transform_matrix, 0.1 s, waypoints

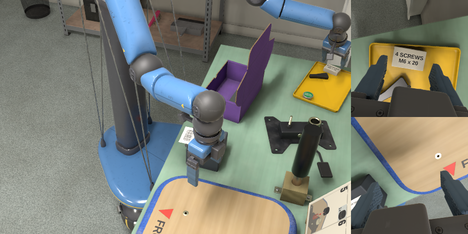R 565 -386 192, 0 0 -100, 0 -100 0, 94. L 586 500 63, 1 34 -94, 100 -3 -1, 68. Base. Camera 957 -997 1049, -46 57 -68, 78 63 0
right matrix: 1.000 0.000 0.000 0.565 0.000 -1.000 0.000 -0.386 0.000 0.000 -1.000 0.192; gripper: 0.094
left matrix: 0.032 0.999 0.005 0.586 0.939 -0.032 0.342 0.500 0.342 -0.006 -0.940 0.063; gripper: 0.068
base: 0.000 0.000 0.000

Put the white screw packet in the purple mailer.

left matrix: 0.038 0.999 0.013 0.586 0.939 -0.041 0.342 0.501 0.343 -0.001 -0.939 0.050
base: 0.000 -0.001 0.000
